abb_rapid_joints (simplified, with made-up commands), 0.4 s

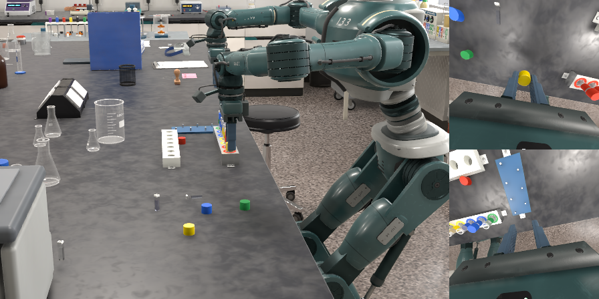R joints 100 83 -101 100 -89 89 -162, 400 -462 162, -1 0 -100, 0 -100 0, 33. L joints 92 31 -102 108 89 -80 76, 413 93 112, -1 0 -100, 0 -100 0, 24. Torso joints 301. Base. Camera 600 1770 613, -10 -95 -29, -99 10 0
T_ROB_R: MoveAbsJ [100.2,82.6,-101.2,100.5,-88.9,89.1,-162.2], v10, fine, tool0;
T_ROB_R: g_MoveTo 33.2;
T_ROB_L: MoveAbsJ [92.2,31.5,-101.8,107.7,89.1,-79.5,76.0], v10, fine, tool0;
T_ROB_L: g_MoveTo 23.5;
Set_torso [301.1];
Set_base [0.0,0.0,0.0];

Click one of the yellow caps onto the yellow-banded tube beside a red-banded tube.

T_ROB_R: MoveAbsJ [100.3,82.6,-101.2,100.5,-88.9,89.2,-162.2], v10, fine, tool0;
T_ROB_L: MoveAbsJ [92.0,13.4,-99.8,97.4,91.4,-80.4,83.5], v300, fine, tool0;
T_ROB_L: g_MoveTo 13.7;
Set_torso [300.2];
Set_base [-0.1,0.2,0.0];
